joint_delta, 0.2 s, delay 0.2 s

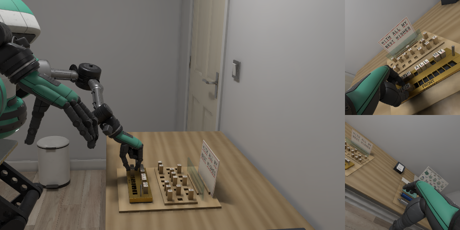R joints -35 70 87 117 90 -98 7, 338 -480 339, 0 0 -100, 100 0 0, 96, tips 15 -12 123, 21 106 124, 4 106 125, -13 107 122, -28 104 102. L joints 91 37 -103 116 38 -78 95, 481 55 52, 2 0 -100, -100 -9 -2, 4, tips 15 -33 124, 16 -59 125, 7 -45 63, -10 -43 56, -22 -42 51. Torso joints 239. Base. Camera 470 -1180 579, 11 96 -26, 99 -11 4

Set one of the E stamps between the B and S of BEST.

L504503505505506495497503t500503500i500498500m500500501r500500501l501501500 B500500500
